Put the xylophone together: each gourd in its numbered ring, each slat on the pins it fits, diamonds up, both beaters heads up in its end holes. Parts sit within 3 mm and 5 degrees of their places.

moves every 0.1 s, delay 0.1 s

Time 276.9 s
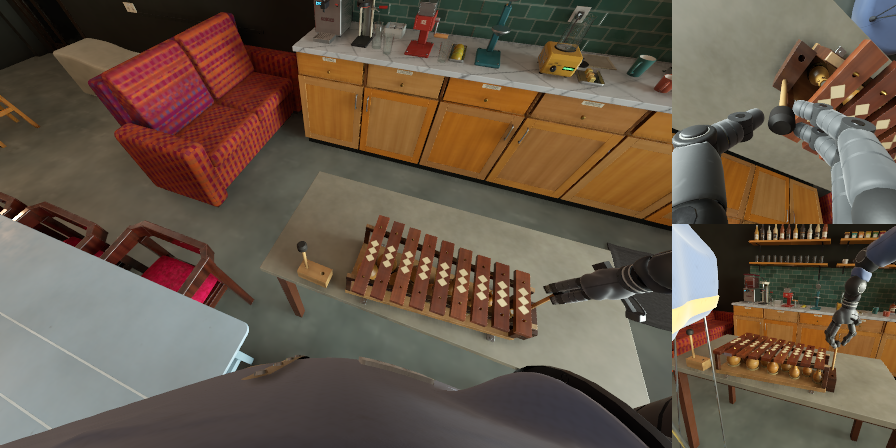C555 R664677315498598519401501484036t500463676i515520678m485523678e699548205

hold
R499492499t500502500i500514500m500511500e499502494
R499485499e498503491
R498476499m500510500
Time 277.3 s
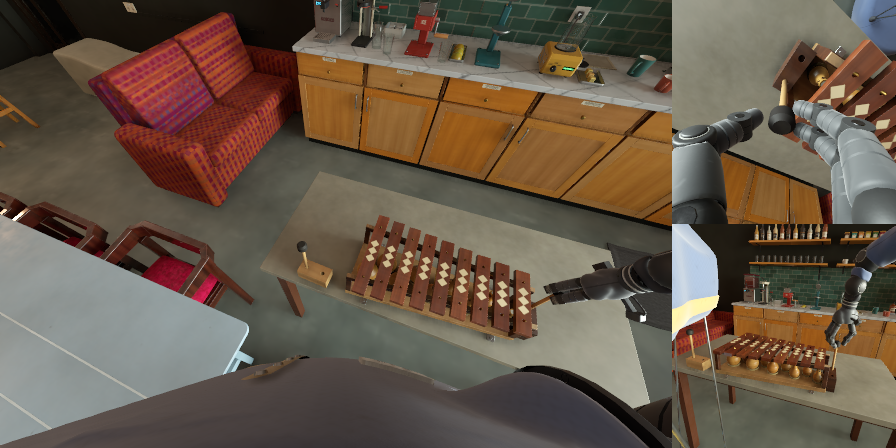C555 R664676315498598519401501484038t500463676i515522678m485525678e698548204

R498473498
R499475499
R499482499
hold
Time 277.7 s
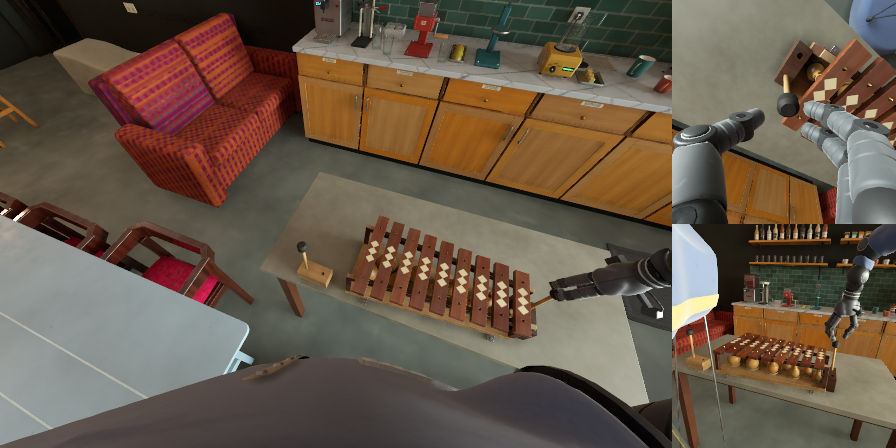C555 R664666315498598519401501484047t500464676i515534678m485534678e698548200

R499496500
hold
hold
R492499503
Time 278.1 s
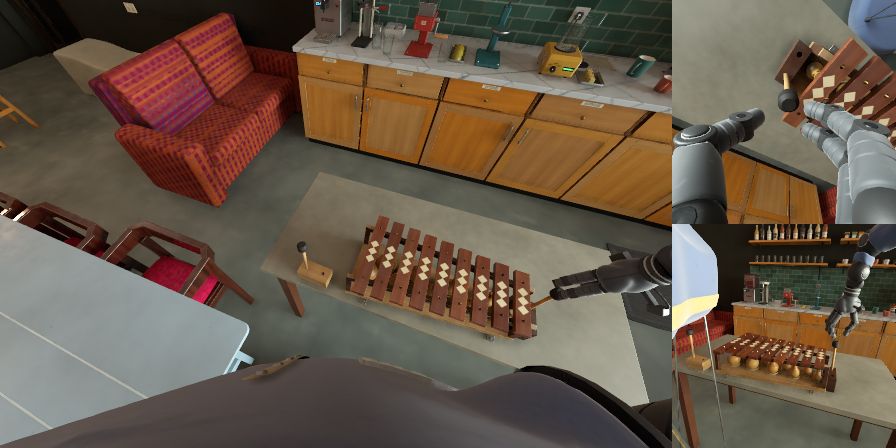C555 R664665315498598519401501484048t500464676i515534678m485534678e698548200

R483499507500501500500
R471498514
R461498520500502500500
R454499525500502500500
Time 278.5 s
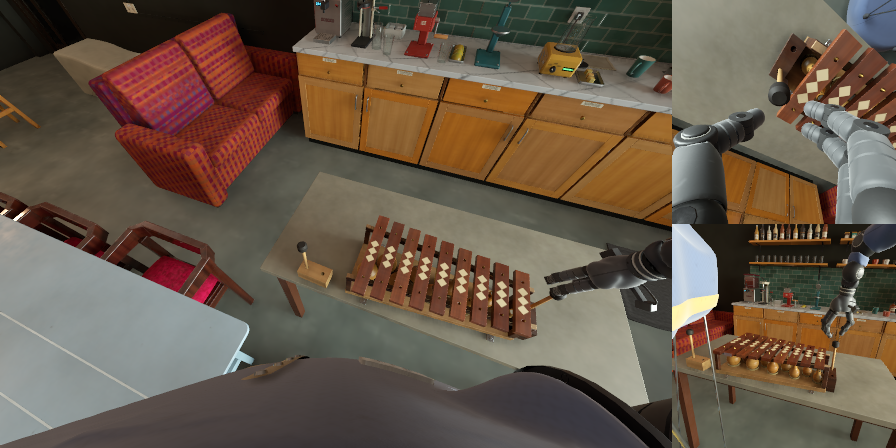C555 R659665318498598519401501485048t500464676i515534678m485534678e699549207

R451499527500502500500
R449498527500502500500
R449498525500502500500
R449498525500502500500
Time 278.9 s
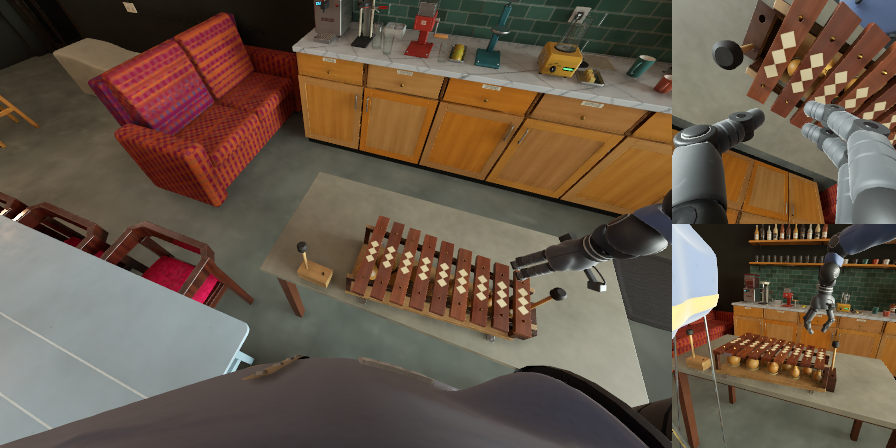C555 R637665330499598519401501489048t500464676i515534678m485534678e702553236

R449498525500502500500e497508565
R448499525500502501500
R447498525500502501500
R446499522500502500500
